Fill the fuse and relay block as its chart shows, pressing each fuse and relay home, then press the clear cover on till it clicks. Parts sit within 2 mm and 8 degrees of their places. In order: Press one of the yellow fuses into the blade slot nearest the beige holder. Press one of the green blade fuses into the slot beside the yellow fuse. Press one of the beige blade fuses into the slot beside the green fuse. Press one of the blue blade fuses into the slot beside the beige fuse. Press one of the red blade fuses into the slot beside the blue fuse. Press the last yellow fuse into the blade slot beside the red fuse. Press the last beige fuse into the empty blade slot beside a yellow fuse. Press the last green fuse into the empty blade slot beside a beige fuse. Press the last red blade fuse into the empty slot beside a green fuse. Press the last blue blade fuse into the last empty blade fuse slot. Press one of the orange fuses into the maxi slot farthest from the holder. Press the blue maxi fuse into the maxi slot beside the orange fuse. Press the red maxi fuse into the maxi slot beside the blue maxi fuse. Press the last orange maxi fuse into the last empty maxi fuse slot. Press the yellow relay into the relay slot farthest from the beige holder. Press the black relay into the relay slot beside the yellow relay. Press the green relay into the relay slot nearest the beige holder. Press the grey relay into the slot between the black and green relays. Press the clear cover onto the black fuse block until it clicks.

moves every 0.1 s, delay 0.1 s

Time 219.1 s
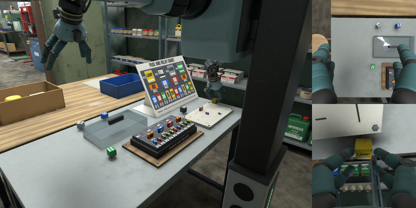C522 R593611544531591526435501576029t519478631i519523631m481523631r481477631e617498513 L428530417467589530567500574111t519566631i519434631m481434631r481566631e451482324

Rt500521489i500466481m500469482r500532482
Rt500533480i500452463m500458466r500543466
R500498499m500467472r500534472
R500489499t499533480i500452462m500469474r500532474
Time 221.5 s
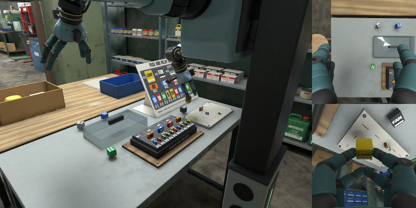C522 R542587488542591500505498600021t520482629i519519631m481504626r481495625e583508518 L428530417467589530567500574111t519566631i519434631m481434631r481566631e451482324

R457499452500521501500
R457500452500520500500
R457500453500519500500
R457500453500517501500
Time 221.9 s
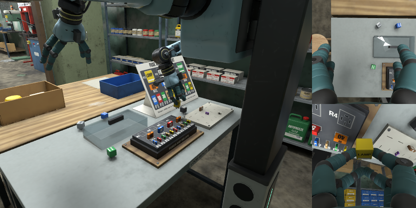C522 R526587470540591490530498595021t520482629i519519631m481504626r481495625e567514513 L428530417467589530567500574111t519566631i519434631m481434631r481566631e451483324

R457500453500516501500
R458500453500515501500
R457500454500514501500
R457499455500513502500
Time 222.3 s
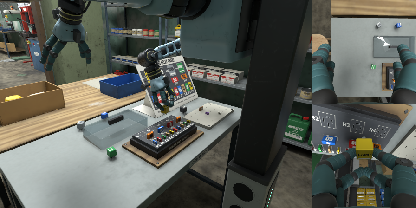C522 R510587453538591482549497587021t520482629i519519631m481504626r481495625e552519503 L428530417467589530567500574111t519566631i519434631m481434631r481566631e451483323

R458500455500512502500
R462502459501510502500
R467506465501509502500
R476511475500506502500
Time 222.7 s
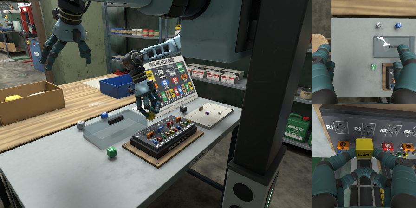C522 R496587439536591477560497580021t520482629i519519631m481504626r481495625e539521490 L428530416467589530567500574111t519566631i519434631m481434631r481566631e451482324

R485516485500504502500
R493520493500502501500
R498520498
R500514500
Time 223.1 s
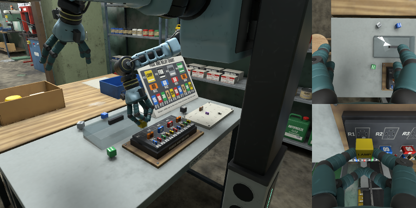C522 R488592430534591475566496575021t520482629i519519631m481504626r481495625e534522480 L428530416467589530567500574111t519566631i519434631m481434631r481566631e451482324

R501507500
hold
hold
R501499500500500501500t499531484i500453463
